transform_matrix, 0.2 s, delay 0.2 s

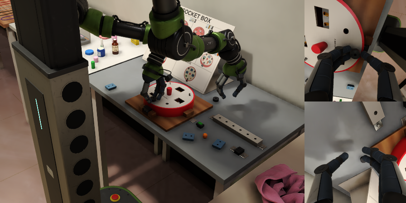R 530 -162 67, -6 3 -100, -87 49 7, 33, tips 0 -25 146, 12 24 146, -12 24 146. L 271 -3 73, 5 1 -100, -99 -13 -5, 23, tips 0 22 145, 12 -18 147, -12 -18 147. Base. Camera -493 -922 836, 53 65 -55, 77 -63 1
right matrix: -0.489 -0.870 -0.061 0.530 -0.873 0.487 0.034 -0.162 0.001 0.070 -0.998 0.067; gripper: 0.033; thumb: 0.000 -0.025 0.146; index: 0.012 0.024 0.146; middle: -0.012 0.024 0.146
left matrix: 0.127 -0.991 0.046 0.271 -0.992 -0.127 0.008 -0.003 -0.002 -0.047 -0.999 0.073; gripper: 0.023; thumb: 0.000 0.022 0.145; index: 0.012 -0.018 0.147; middle: -0.012 -0.018 0.147
base: 0.000 0.000 0.000

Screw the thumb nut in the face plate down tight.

right matrix: -0.489 -0.870 -0.062 0.530 -0.873 0.487 0.033 -0.162 0.001 0.070 -0.998 0.067; thumb: 0.000 -0.026 0.146; index: 0.012 0.025 0.146; middle: -0.012 0.025 0.146
left matrix: 0.886 -0.463 0.013 0.271 -0.463 -0.886 0.017 -0.003 0.003 -0.021 -1.000 0.073; gripper: 0.030; thumb: 0.000 0.024 0.146; index: 0.012 -0.024 0.147; middle: -0.012 -0.023 0.147
